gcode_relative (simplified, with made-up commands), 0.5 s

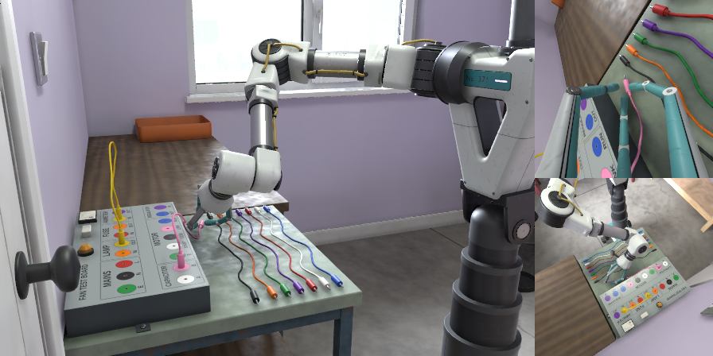R 567 -399 26, 10 -76 -64, -9 63 -77, 21, tips 0 -17 199, 14 9 200, -15 9 199. Base. Camera 767 720 474, -31 -91 -29, -95 32 -1

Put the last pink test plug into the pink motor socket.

G91 G1 X0.3 Y0.5 Z-5.0 A0.0 B0.0 C0.0 S20.9
